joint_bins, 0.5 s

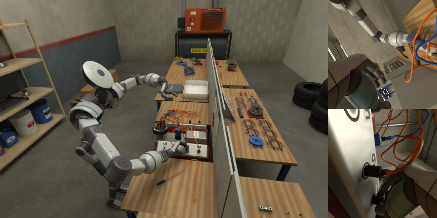R joints 101 43 -114 103 -66 -32 98, 779 -14 69, 84 25 -48, 4 86 51, 7, tips 23 40 153, 32 75 155, 8 61 150. L joints 75 79 -40 124 -36 32 42, 643 209 453, 86 -49 -15, 49 87 0, 44, tips 21 -26 153, 34 -91 154, 9 -91 154. Torso joints 459. Base. Camera 810 -1121 1148, -16 84 -52, 99 16 -4

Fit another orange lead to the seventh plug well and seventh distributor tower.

131 133 129 133 129 131 127 0 128 128 128 128 128 128 128 128 128 128 129 128 129 128 127 129 95 128 128 128 128 128 128 128 128 128 128 128 128 128
